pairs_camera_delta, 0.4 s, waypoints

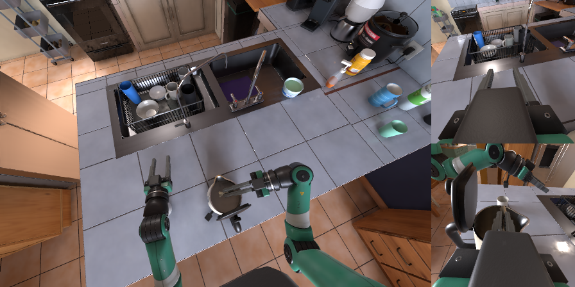R 40 174 508, -91 33 24, -24 -91 35, 6. L -214 66 567, -20 -67 71, 98 -20 8, 44. Base. Camera 753, 0 -36 -93

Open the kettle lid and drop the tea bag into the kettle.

R: position x=+0 y=+0 z=+0 grip=+2 | base forward=+0 left=+0 turn_left=+0.0
